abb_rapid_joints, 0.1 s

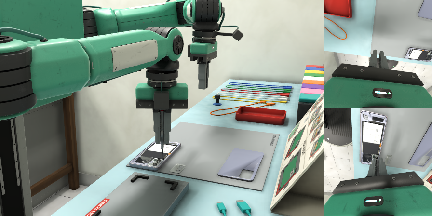R joints 85 32 -86 112 -93 93 148, 511 -84 61, 1 0 -100, 93 36 1, 8. L joints 101 47 -94 114 99 -91 66, 520 199 132, -1 0 -100, -1 -100 0, 8. Torso joints 522. Base. Camera 808 -786 337, -38 89 -26, 92 39 0
T_ROB_R: MoveAbsJ [85.4,31.9,-85.9,111.5,-93.4,92.8,148.4], vmax, fine, tool0;
T_ROB_R: g_MoveTo 8.4;
T_ROB_L: MoveAbsJ [101.2,47.0,-94.0,113.7,98.7,-91.0,65.9], vmax, fine, tool0;
T_ROB_L: g_MoveTo 8.3;
Set_torso [522.2];
Set_base [0.0,0.0,0.0];

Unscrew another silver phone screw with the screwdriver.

T_ROB_R: MoveAbsJ [84.8,32.1,-86.8,111.5,-94.2,91.7,118.1], vmax, fine, tool0;
T_ROB_R: g_MoveTo 0.0;
T_ROB_L: MoveAbsJ [100.8,46.9,-94.2,113.7,98.4,-90.7,65.8], vmax, fine, tool0;
T_ROB_L: g_MoveTo 9.2;
Set_torso [525.8];
